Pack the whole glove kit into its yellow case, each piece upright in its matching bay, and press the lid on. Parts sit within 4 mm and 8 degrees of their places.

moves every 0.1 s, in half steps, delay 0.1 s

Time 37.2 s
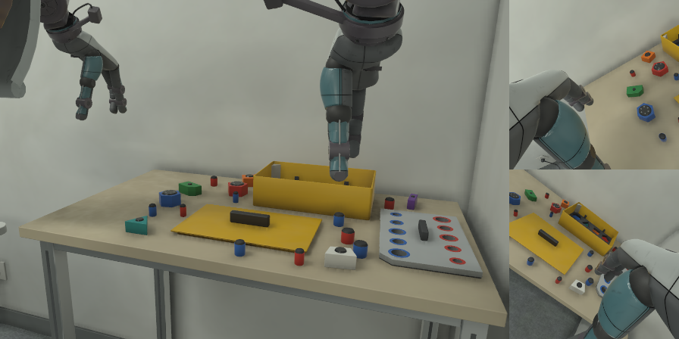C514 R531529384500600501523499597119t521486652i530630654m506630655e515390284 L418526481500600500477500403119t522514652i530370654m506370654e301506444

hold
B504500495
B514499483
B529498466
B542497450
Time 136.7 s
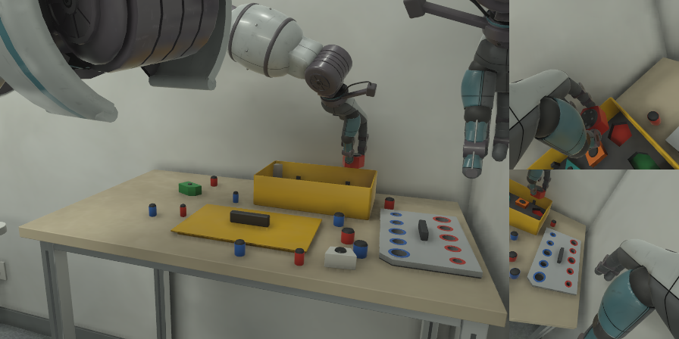C514 R580529386500600501559499581119t521486652i530630654m506630655e526390300 L564556505503600505446506416011t521445650i530382654m509445593e444464514

L516508499
hold
hold
hold
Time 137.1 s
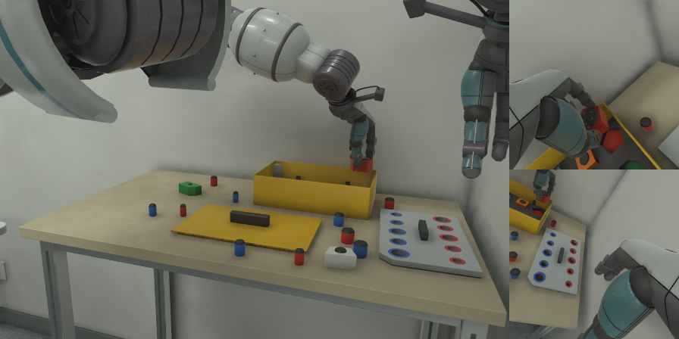C514 R580529386500600501559499581119t521486652i530630654m506630655e526390300 L569559504504600505445507416011t521445650i530382654m509445593e448466512

L500512500502500500500
L500528500504498500500
L500548498
L500558498502498500500e516530495
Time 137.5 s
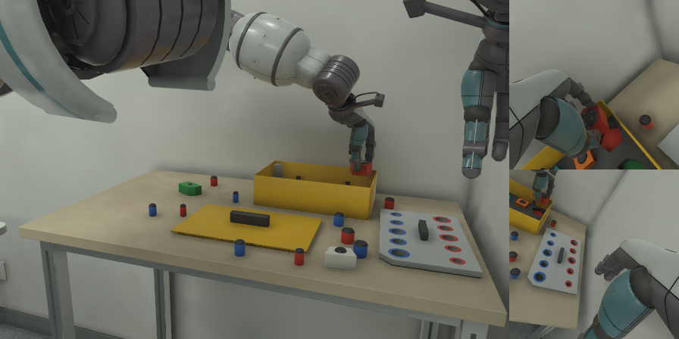C514 R580529386500600501559499581119t521486652i530630654m506630655e526390300 L569562504504600507446508416011t521445650i530382654m509445593e449468512

L500556500e514526495
L500544500
L500534498
L500528500
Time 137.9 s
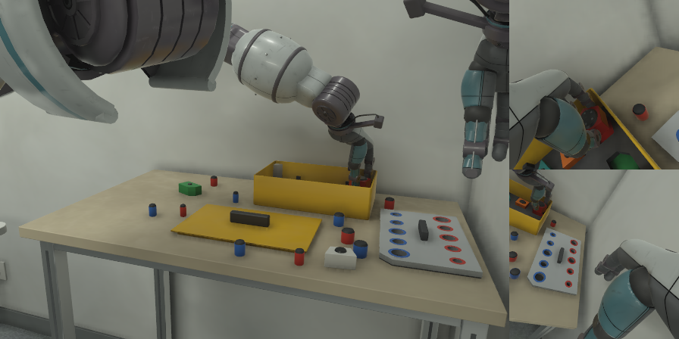C514 R580529386500600501559499581119t521486652i530630654m506630655e526390300 L569573504504600507447508416011t521445650i530382654m509445593e452474512

L500522500
L500520500
L500512500
hold
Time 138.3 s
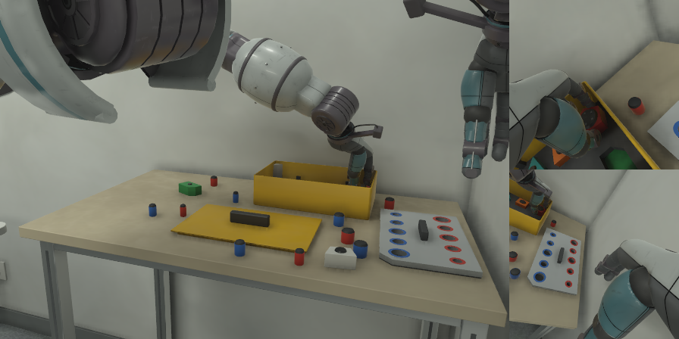C514 R580529386500600501559499581119t521486652i530630654m506630655e526390300 L570578504504600507447508416011t521445650i530382654m509445593e453478512

hold
Lt499506501i500499500
Lt500506501i500500501
Li499501501
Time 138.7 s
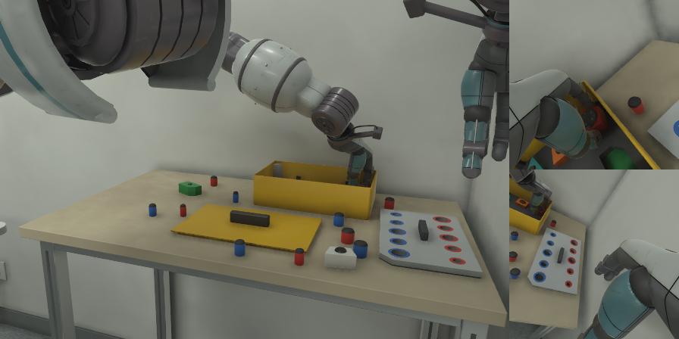C514 R580529386500600501559499581119t521486652i530630654m506630655e526390300 L569578504504600507447508416014t521448651i530382654m509445593e453478512

Lt500506501i500501501
Lt499505501i500497500
Lt499503501i501494499
Li500495499
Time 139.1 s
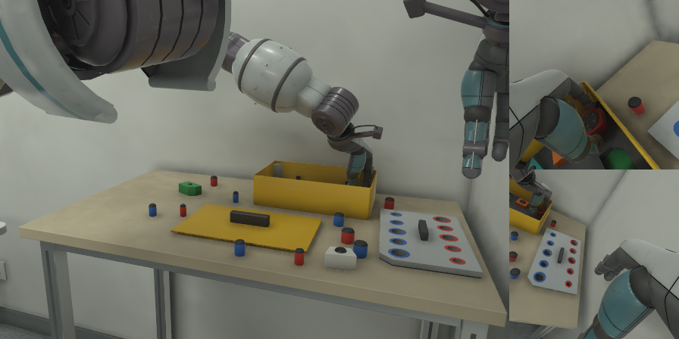C514 R580529386500600501559499581119t521486652i530630654m506630655e526390300 L570578504504600507447508416020t520454652i530381655m509445593e453478512

Lt499501500i500498499
Lt500501500
Li500501500
hold
Lt500499499
Lt499500500
L500492500
L500480500t500502501e498484500
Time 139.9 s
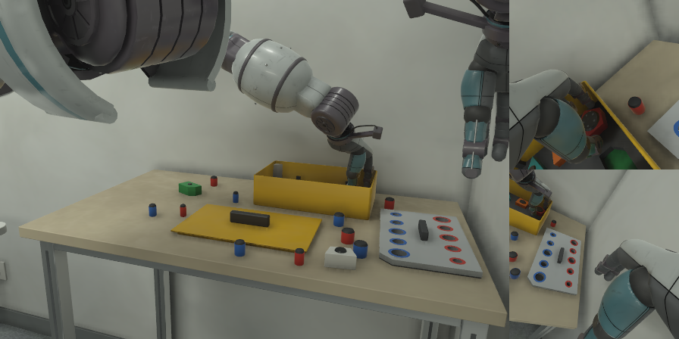C514 R580529386500600501559499581119t521486652i530630654m506630655e526390300 L569578504504600507447508416023t520454652i530377654m509445593e453478512

L500466500e496474500
L500458500t500501501e496472500
L500450500e492470501
L500446500e494468500
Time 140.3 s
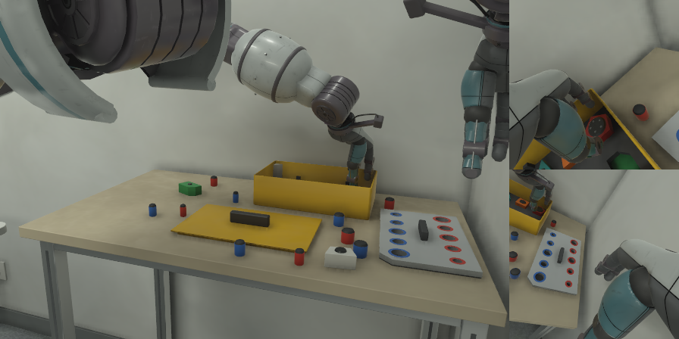C514 R580529386500600501559499581119t521486652i530630654m506630655e526390300 L569571504504600507447508416025t519456653i530377654m509445593e452474512

L500454500e490472501
L500468500e496482500
L500486500
L500496500
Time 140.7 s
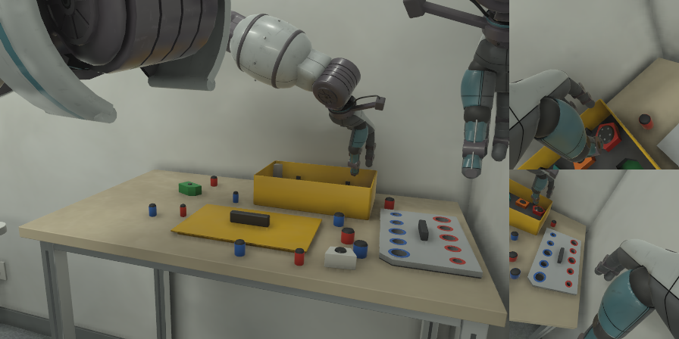C514 R580529386500600501559499581119t521486652i530630654m506630655e526390300 L570562504504600507447508416025t519456653i530377654m509445593e450468512

hold
hold
L498490494500502500500t501520501i491522501
L495480486500506500500t502528500i491523500
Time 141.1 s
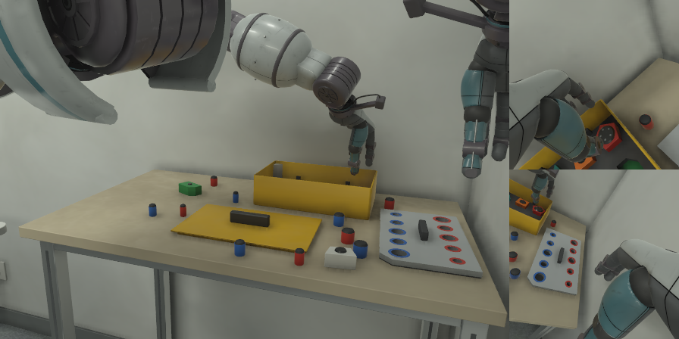C514 R580529386500600501559499581119t521486652i530630654m506630655e526390300 L569562504504600507447508416025t519456653i530377654m509445593e450468512

L490478469500512500500i495518500
L484482451498520500500t501512499i499505499e486482505
L477490432498528500500e481482507
L472496420498534502500i499500500e481484507
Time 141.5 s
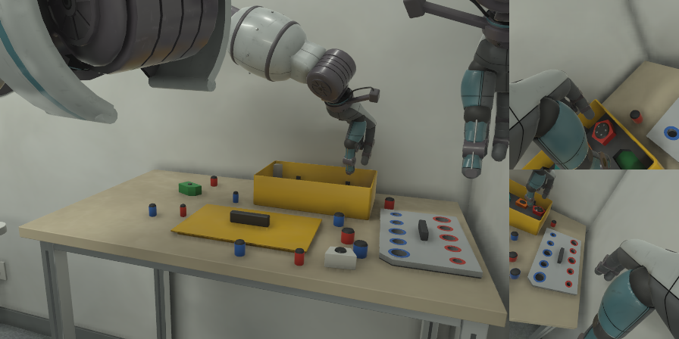C514 R580529386500600501559499581119t521486652i530630654m506630655e526390300 L567557496505600507438508422040t521484653i522400654m509445593e447465513

L469506409498536502500e483490507
L471504408498538502500e488494505
L471510408498538502500e490498505
L471514408498538502500e494500504
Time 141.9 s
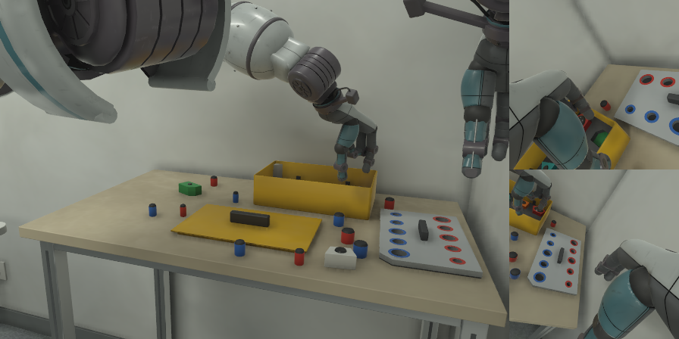C514 R580529386500600501559499581119t521486652i530630654m506630655e526390300 L561558477505600505419507441041t521484653i521400655m509445593e444462514

L469514407498538502500e496498502
Re500500500 L469516407496538502500e500502500
L469518407496538502500e504504498
Re504500494 L473516408498538502500e510504497
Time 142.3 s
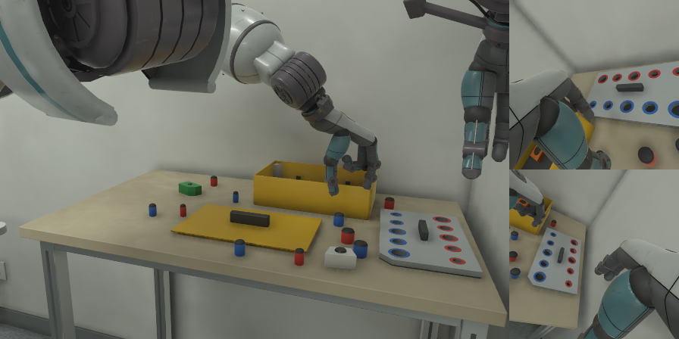C514 R580529386500600501559499581119t521486652i530630654m506630655e526390301 L554561458505600503406506465041t521484653i521400655m509445593e444462514

L469522405498538504500e517512493
L473518408498538502500e519504489
Re500502500 L473522410498538502500
L472520416498536502500
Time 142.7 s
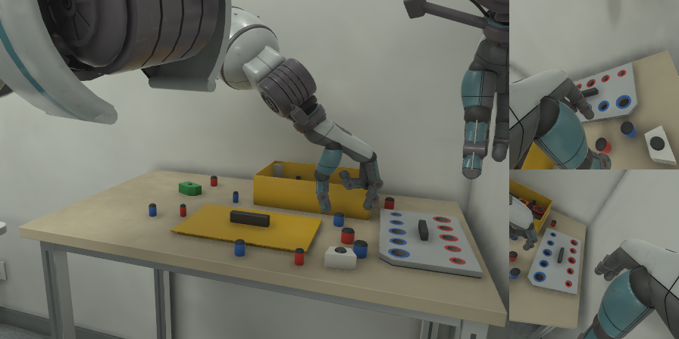C514 R580529386500600501559499581119t521486652i530630654m506630655e526390300 L548566438504600501400504492041t521484653i521400655m509445593e447463513

L475514426500530502500
L479518438500526504500
L487510457498518502500
L492506471498512500500
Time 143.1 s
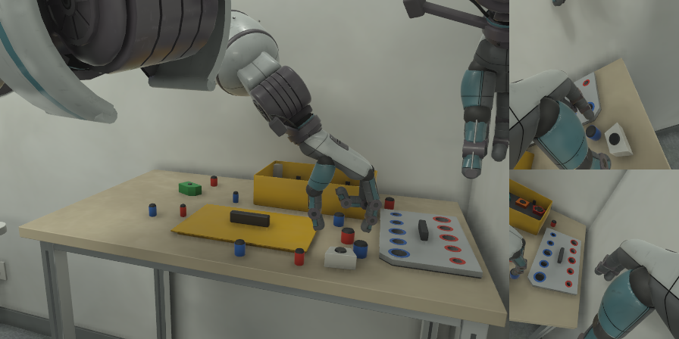C514 R580529386500600501559499581119t521486652i530630654m506630655e526390300 L544569424503600501401503514041t521484653i521400655m509445593e452464510

L495504486498506500500
hold
hold
hold
L500512502500500502500e506502496
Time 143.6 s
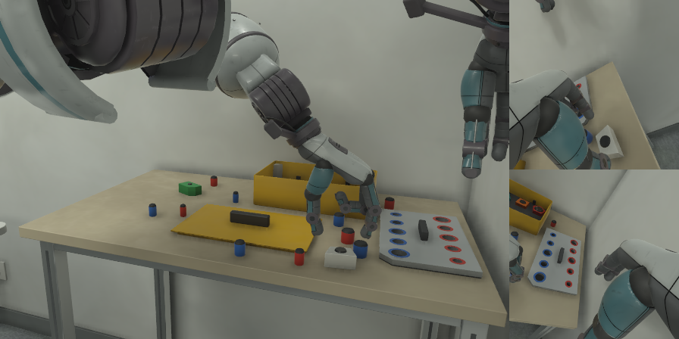C514 R580529386500600501559499581119t521486652i530630654m506630655e526390300 L543570421503600500402503517041t521484653i521400655m509445593e453466509

L500526502e508510497
L500536500
L500540500
L500534502
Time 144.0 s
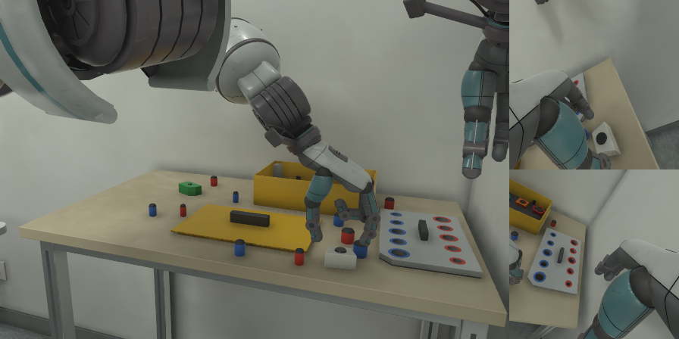C514 R580529386500600501559499581119t521486652i530630654m506630655e526390300 L543574421502600500402502517041t521484653i521400655m509445593e454468509

L500528500
L500514500
L500506498
hold
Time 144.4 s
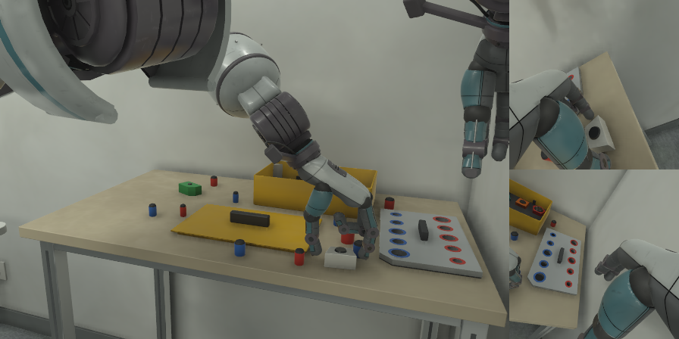C514 R580529386500600501559499581119t521486652i530630654m506630655e526390300 L543580421502600500402502517041t521484653i521400655m509445593e455474510

hold
Lt500498500i500502500
Lt500495500i500505500
Li500505500
Lt500496500i500505500
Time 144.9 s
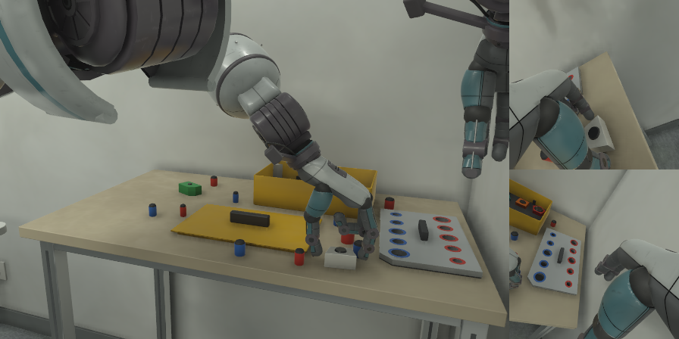C514 R580529386500600501559499581119t521486652i530630654m506630655e526390300 L543580421502600500402502517040t521483653i521401655m509445593e455474510

Lt500496500i501505500
Li501505500
Lt500496500i500505500
Lt500496500i500505500
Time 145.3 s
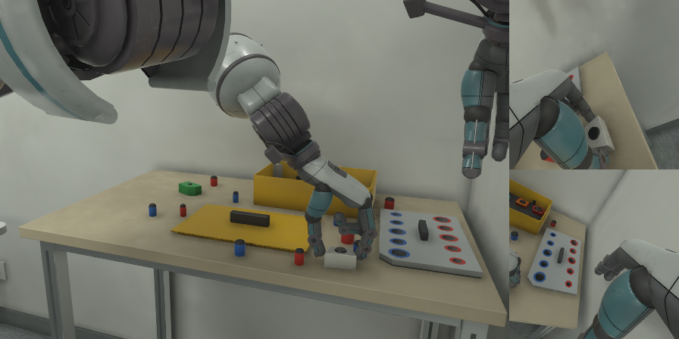C514 R580529386500600501559499581119t521486652i530630654m506630655e526390300 L543580421502600500402502517030t521477653i522408655m509445593e455474510

Lt500496500i500505500
Lt500498500i500503500
Lt501494499i501506499m500500497
Lt501490498i501510498m500501496
L500498500m500501496
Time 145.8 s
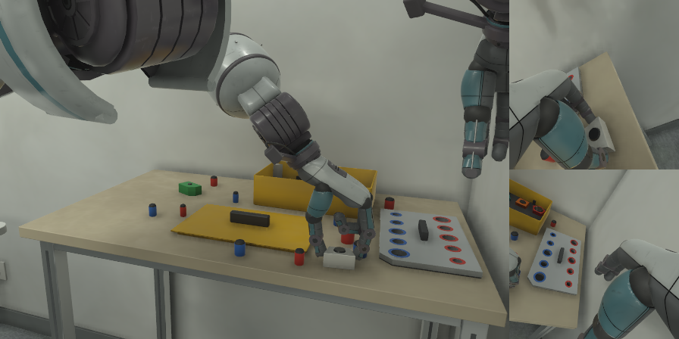C514 R580529386500600501559499581119t521486652i530630654m506630655e526390300 L543580421502600500402502517027t521475653i522411655m509445591e455474510

L500490500t501488498i502512498m500500496
L500480502m500500496e498476498
L500466504m500500496e496460496
L497454510i501511498m500500496
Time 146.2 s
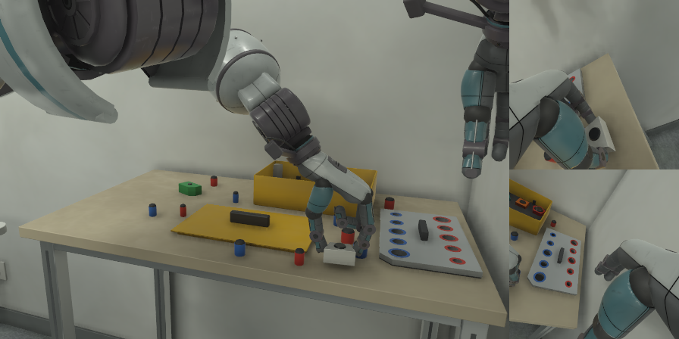C514 R580529386500600501559499581119t521486652i530630654m506630655e526390300 L543577421502600500402502517025t521475653i523412655m509446586e455472510

L496444528500502500500
L494442552500504500500m500500496
L492446576500504500500e432446527
L489454593500506502500e421464532
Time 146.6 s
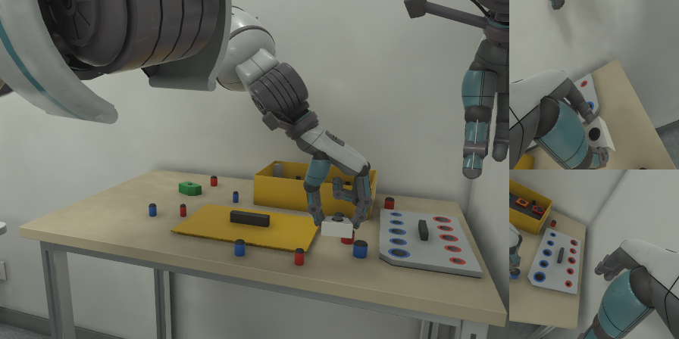C514 R580529386500600501559499581119t521486652i530630654m506630655e526390300 L542568427502600500402502519025t521475653i522412655m509446582e449461511

L488464601500506502500m500499498e424462526
L488470603500506500500e431448515
L488474603500506500500e437438505
L488478605500506502500e448442498
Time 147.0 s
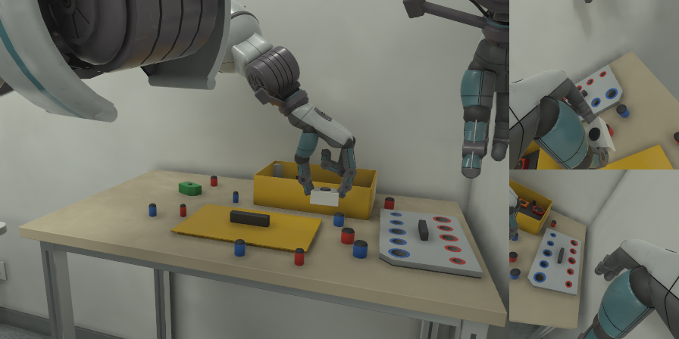C514 R580529386500600501558499581119t521486652i530630654m506630655e526390299 L539559450502600500403502524026t521475653i522412655m509445579e433452516

L490482608500504502500e445470508
L488486607500506500500e438504521
L486490607500506500500e434528529
L486494607500506500500e435544531
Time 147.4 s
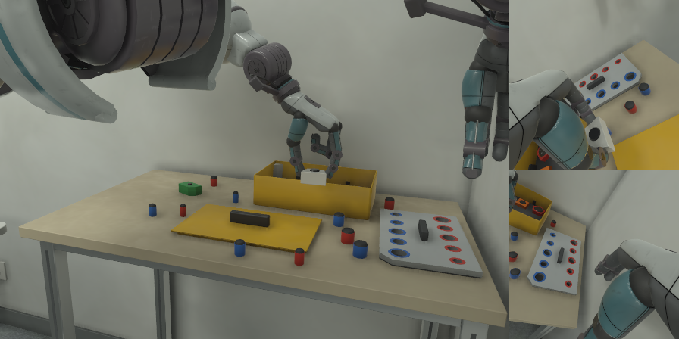C514 R580529386500600501559499581119t521486652i530630654m506630655e526390300 L537555472502600500404502528026t521475653i522412655m509445579e421446519

L488500605500506502500e441560532
L488500601500506500500e446562528
L489508587500506500500e454558523
L491512572502504500500e469548516
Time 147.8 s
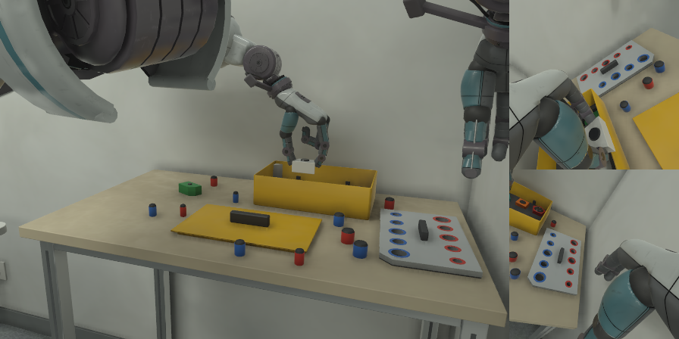C514 R580529386500600501559499581119t521486652i530630654m506630655e526390300 L534555494502600499405502532026t521475653i522412655m509445579e407457525

L494518550e487536509
L498518530502502500500e492522505
L499512512e498508502
L500504502
